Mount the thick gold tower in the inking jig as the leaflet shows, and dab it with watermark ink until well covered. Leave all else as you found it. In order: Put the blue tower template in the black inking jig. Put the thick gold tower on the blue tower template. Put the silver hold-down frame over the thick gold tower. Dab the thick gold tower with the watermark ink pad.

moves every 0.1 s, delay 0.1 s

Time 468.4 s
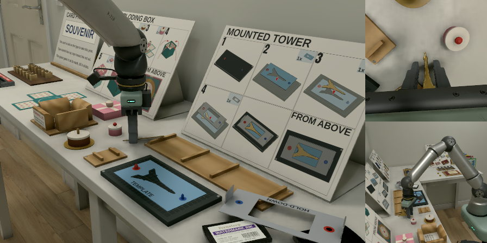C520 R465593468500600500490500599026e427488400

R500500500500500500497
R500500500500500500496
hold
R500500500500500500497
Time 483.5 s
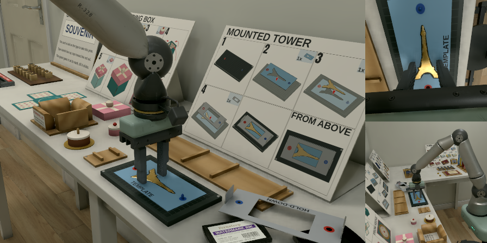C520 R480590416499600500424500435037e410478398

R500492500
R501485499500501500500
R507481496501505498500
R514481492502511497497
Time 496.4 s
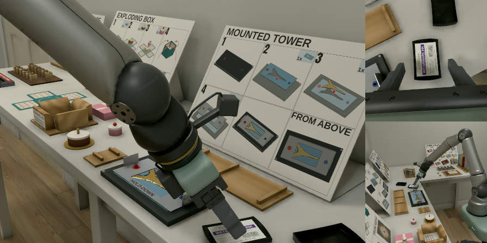C520 R512583372551584516530500405080e409480369

R511519503
R507513502
R504506502
hold
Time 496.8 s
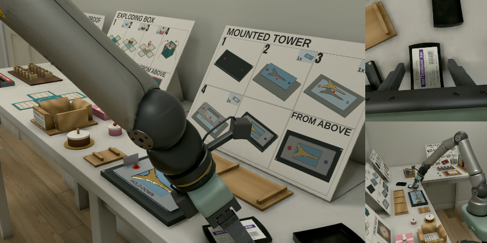C520 R517591374552584517530500405080e416484366

hold
R500500500500500500460
R500500500500500500460
R500500500500500500460
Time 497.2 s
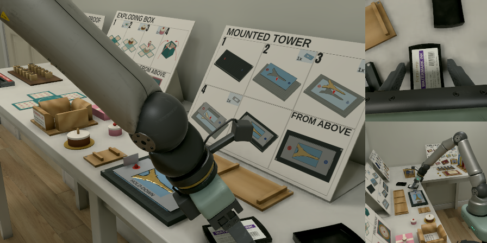C520 R517591374552584517530500405062e417484366

R500500501500500500490
R500500501500500500490
R500500500500500500490
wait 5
R500492500
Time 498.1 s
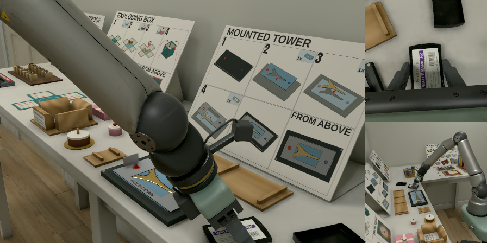C520 R517591374552584517530500405059e417484366

R499484501
R497476504501503501500
R494474507502507503500
R489480513503511504500
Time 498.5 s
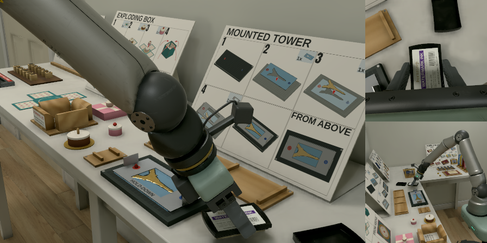C520 R517583375552584516527502404059e414482369

R486490517503514505500
R485496519504515506500
R484497519504516505500
R484498518503516505500
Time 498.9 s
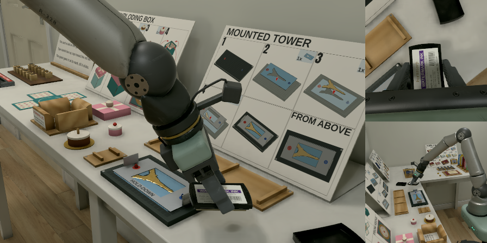C520 R510579382548587510506508401059e408477380

R484498519502516505500
R484499520501517504500
R483499520500517503500
R483500519499517502500
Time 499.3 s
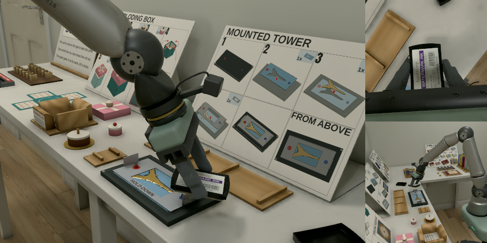C520 R503578391544590501480511403059e403475390

R484501519498516502500
R484501520497516501500
R483501519496517500500
R483502519496517499500
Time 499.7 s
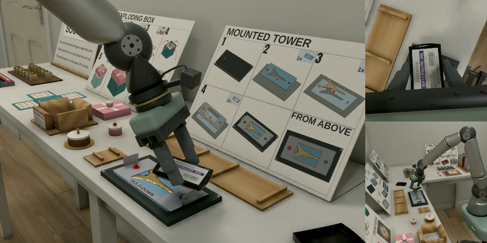C520 R496578399541590487457507410059e399474398

R484502519495517498500e496501513
R484503519495517498500
R485504518494517497500
R485506518494516497500
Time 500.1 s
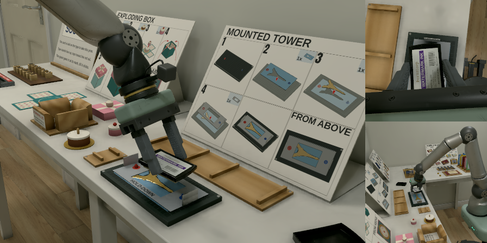C520 R489580408538588470436502423059e396474404

R486509516495514497500
R491513510497509498500
R497514504
R499509500
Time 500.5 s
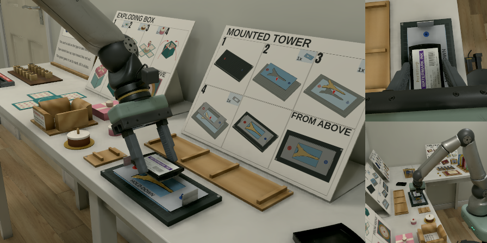C520 R484584413535584458424500435059e398476413

hold
hold
hold
R500503500
R500506500500500499500
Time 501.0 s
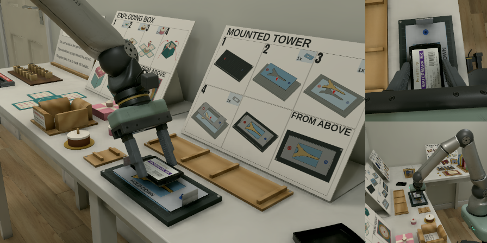C520 R484586413535584459424500435059e399477414

R500507500
R500506500
hold
hold
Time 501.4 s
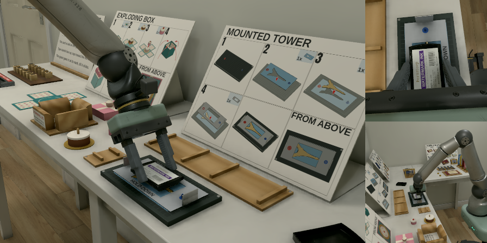C520 R484588413536584459424500435059e400477415

R500498500500500500500
R500494500
R498495498
R496501496
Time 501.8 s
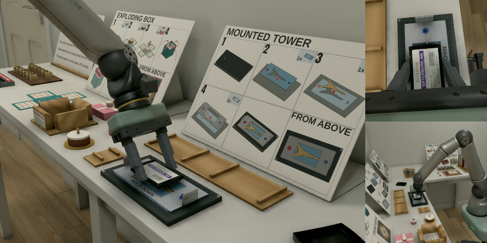C520 R484587413536584458424500435059e400477415

R497505497
R499505499
R500504500
R500501500
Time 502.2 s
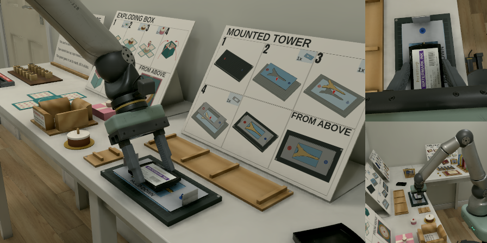C520 R483588412536584458424500435059e399477415

R500498500
R501494499
R506495495
R511501491
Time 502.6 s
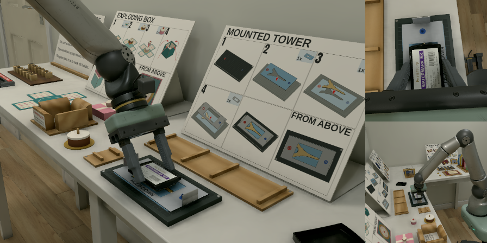C520 R483587412536584458424500435059e399477414

R509505493
R503505498
R500504501
hold
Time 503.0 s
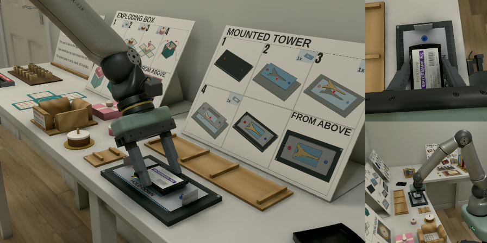C520 R486588409536584458424500435059e401478415

hold
R500494501
R501485500500499500500
R505480494502494501500
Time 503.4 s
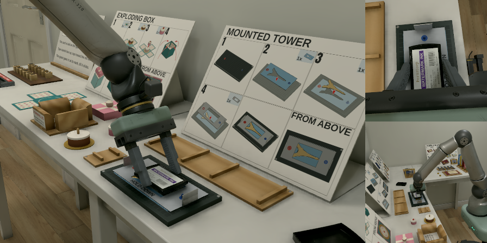C520 R486587409536584458424500435059e401477414

R510481488504489503500
R514487484506486504500
R515493483507484503500
R516496483506483502500
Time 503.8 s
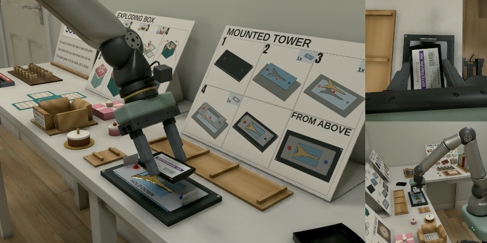C520 R490580405538587468434501425059e397474406

R516497482505483502500
R517498482505483502500
R516498481504482501500
R516499482503482499500
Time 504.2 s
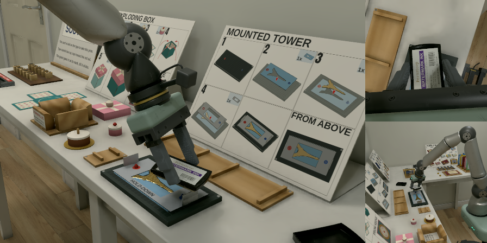C520 R497578397540590486455507411059e399474398

R516499482502483498500
R516500481501483497500
R516501481500482497500
R516501481499481496500
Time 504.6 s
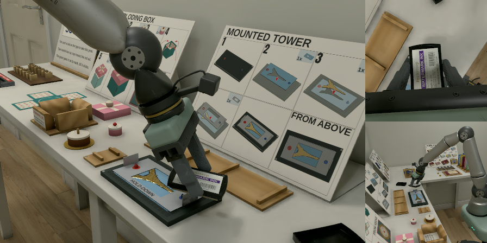C520 R504578389544590500480510403059e403475390

R516502482498482496500
R516502482497483495500
R516504482496483494500
R515506482495483494500
